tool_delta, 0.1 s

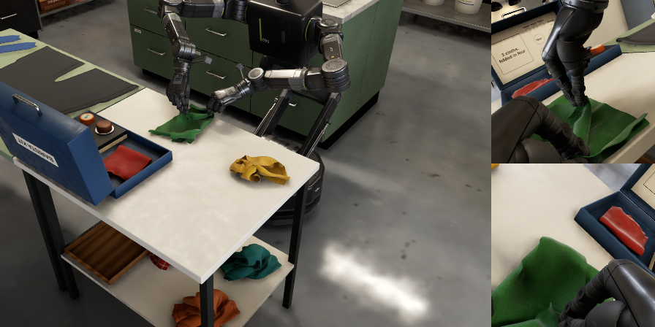R -199 993 1608, 12 99 -3, -30 1 -95, 0, tips 16 42 125, 21 50 126, 8 49 126, -10 43 56, -22 42 51. L -103 1017 1639, -49 87 2, 74 41 54, 0, tips 17 -40 125, 24 -51 126, 6 -51 126, -10 -43 55, -22 -42 51. Base. Camera 1044, 2 61 79, 100 -3 0

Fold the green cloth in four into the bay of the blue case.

R500499497499500497500t502526489i499487494m497488493r500500500l501499501 L500500500t499488496i497508497m500505497r500500500l501501501 B500500500
